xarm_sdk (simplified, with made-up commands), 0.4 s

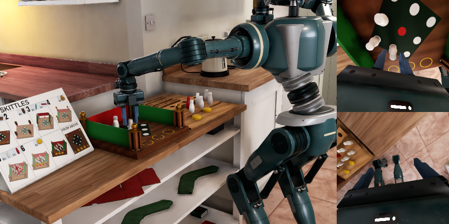R 389 -150 1048, 0 0 -100, 0 -100 0, 110. L 206 656 815, 1 0 -100, -7 -100 -1, 35. Base. Camera -1144 1167 1295, 85 -43 -30, -46 -89 -4
right.set_servo_cartesian([389.0, -149.9, 1048.4, -180.0, 0.0, -0.1])
right.set_gripper_position(850)
left.set_servo_cartesian([205.9, 656.5, 815.3, -179.7, -0.3, -4.0])
left.set_gripper_position(268)
base.move(0.0, 0.0, 0.0)

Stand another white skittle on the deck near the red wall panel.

right.set_servo_cartesian([389.0, -149.9, 1048.5, -180.0, 0.0, 0.0])
left.set_servo_cartesian([206.0, 656.5, 824.5, -179.8, -0.3, -4.0])
